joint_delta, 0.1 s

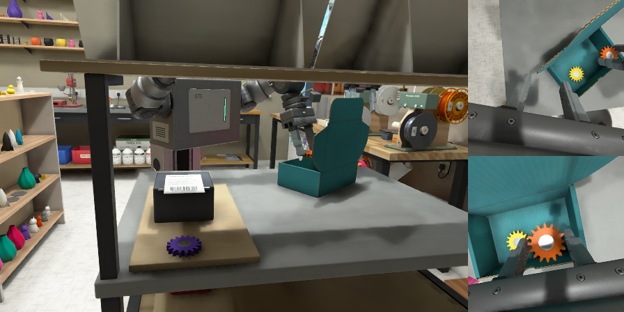R joints 123 2 -114 86 -67 11 -5, 617 -43 108, 39 -1 -92, -1 -100 0, 55. L joints 128 23 -116 71 -57 35 -80, 677 167 227, 32 -38 -87, -77 -63 -1, 45. Torso joints 612. Base. Camera 1087 -805 289, -69 69 -23, 70 71 3

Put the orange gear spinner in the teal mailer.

R482501495506508480505490 L500498499498500501500500 B500500500
